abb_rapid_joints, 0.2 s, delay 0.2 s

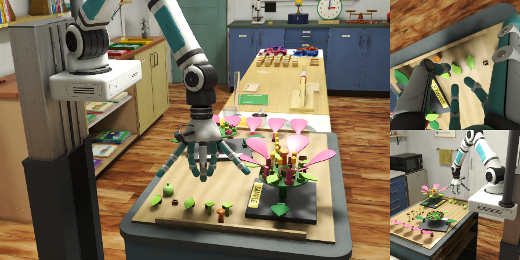R joints 33 40 103 -13 31 -126, 521 -327 128, 4 -16 -99, -24 96 -16, 40, tips 0 -28 146, 112 -36 130, 17 23 147, -17 23 147, -111 -36 131. Torso joints 845. Base. Camera 770 -1396 634, -23 92 -33, 97 23 -3
MoveAbsJ [32.5,40.2,102.7,-12.8,30.8,-125.8], vmax, fine, tool0;
g_MoveTo 40.3;
Set_thumb [0.0,-27.7,146.3];
Set_index [111.8,-36.3,130.1];
Set_middle [16.8,22.9,146.7];
Set_ring [-16.7,23.0,146.8];
Set_little [-111.4,-36.3,130.5];
Set_torso [844.8];
Set_base [0.0,0.0,0.0];

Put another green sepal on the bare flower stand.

MoveAbsJ [32.5,39.6,102.9,-12.7,31.2,-125.9], vmax, fine, tool0;
g_MoveTo 40.2;
Set_thumb [0.0,-27.2,146.9];
Set_index [113.7,-36.9,128.3];
Set_middle [16.9,22.8,147.0];
Set_ring [-16.5,22.7,146.6];
Set_little [-113.2,-37.0,129.3];
Set_torso [800.9];
Set_base [-0.1,-0.2,0.0];
